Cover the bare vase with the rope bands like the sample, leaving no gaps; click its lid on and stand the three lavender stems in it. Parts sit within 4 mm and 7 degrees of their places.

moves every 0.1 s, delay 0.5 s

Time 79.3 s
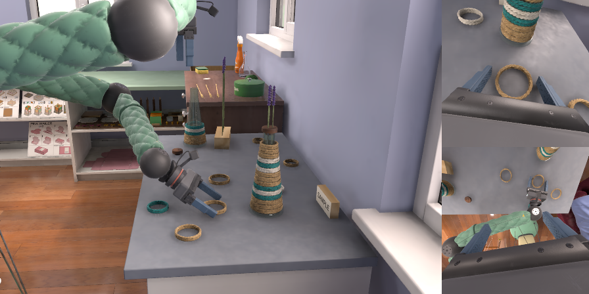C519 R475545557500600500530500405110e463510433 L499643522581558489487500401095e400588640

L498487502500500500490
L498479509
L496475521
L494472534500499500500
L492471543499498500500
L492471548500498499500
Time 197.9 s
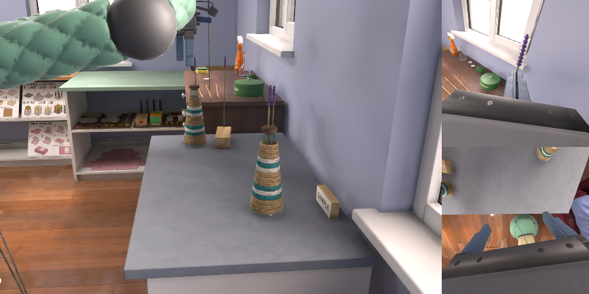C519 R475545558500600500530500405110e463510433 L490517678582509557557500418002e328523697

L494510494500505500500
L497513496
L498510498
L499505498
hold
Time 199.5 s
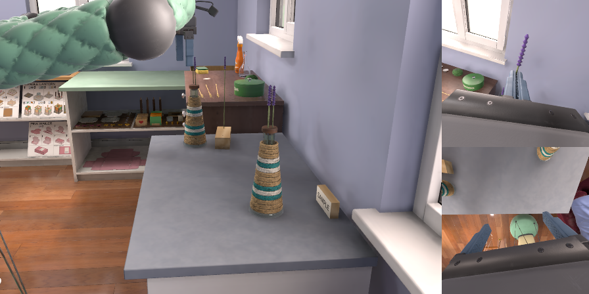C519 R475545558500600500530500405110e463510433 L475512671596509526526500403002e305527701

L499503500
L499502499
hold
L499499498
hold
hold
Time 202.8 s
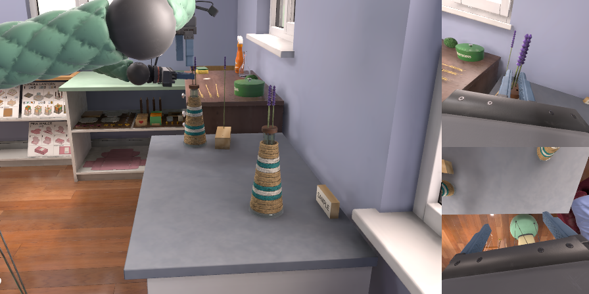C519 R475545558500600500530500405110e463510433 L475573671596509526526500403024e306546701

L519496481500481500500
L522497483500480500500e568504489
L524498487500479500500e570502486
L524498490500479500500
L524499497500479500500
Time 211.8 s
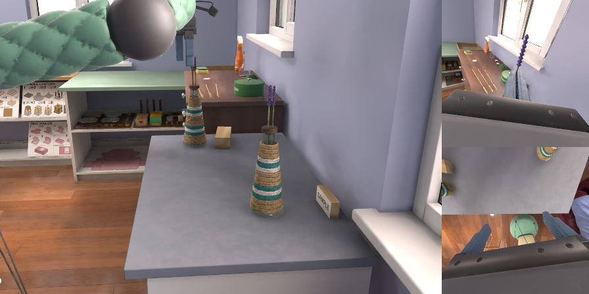C519 R474545557500600500530500405110e463510433 L474522668557508582582500443002e340531694

L500541499
L500542499
L500541499
L499537499e507516497
L499531499e507512497
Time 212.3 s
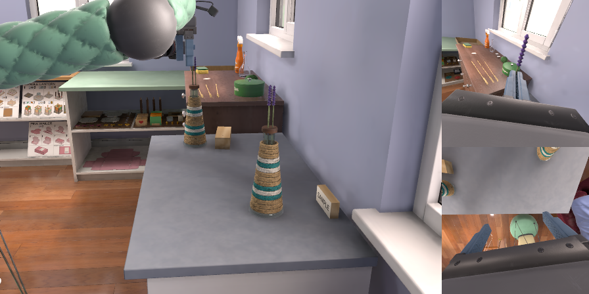C519 R475545558500600500530500405110e463510433 L475546668557508582582500443002e339539695

L499522498
L499513498500500500513
L499505498
hold
hold
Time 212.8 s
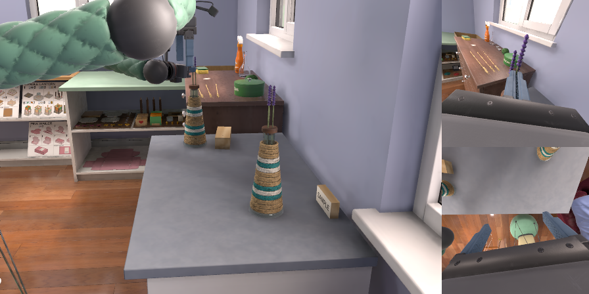C519 R475545558500600500530500405110e463510433 L475568669557508582582500443002e340547694

hold
hold
L495498493
L490498485500500500540
L483495475500500500540
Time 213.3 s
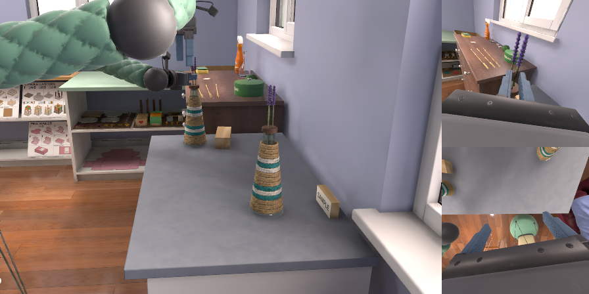C519 R475545558500600500530500405110e463510433 L475573669557508582582500443015e340550694

L479492467500500500540
L477488464500500500526
L477485464e510497497
L481485471
L485487478
L490491486
L493493491
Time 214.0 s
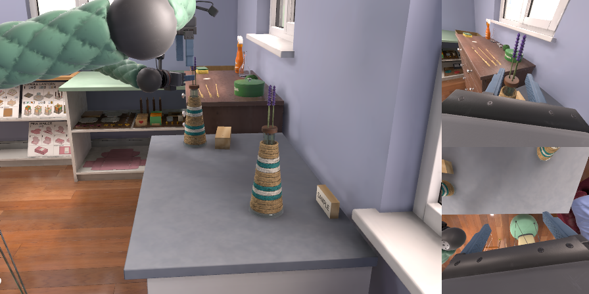C519 R475545558500600500530500405110e463510433 L469572660557509582582500443055e340550694

L497496495
hold
hold
hold
hold
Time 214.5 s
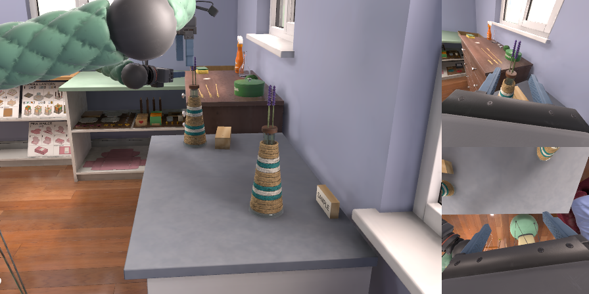C519 R475545557500600500530500405110e463510433 L460566647557509582582500443060e343549693

hold
hold
hold
hold
hold
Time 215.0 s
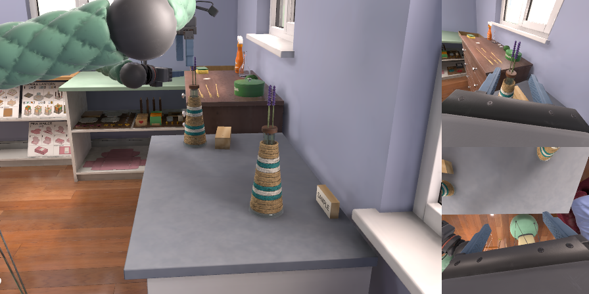C519 R475545558500600500530500405110e463510433 L459566646557509582582500443060e343548693

hold
hold
hold
hold
hold
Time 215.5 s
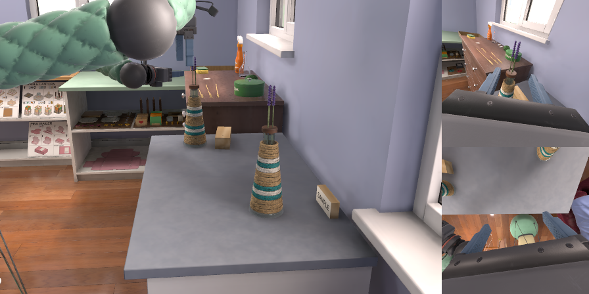C519 R475545558500600500530500405110e463510433 L459566646557509582582500443060e343548693

done
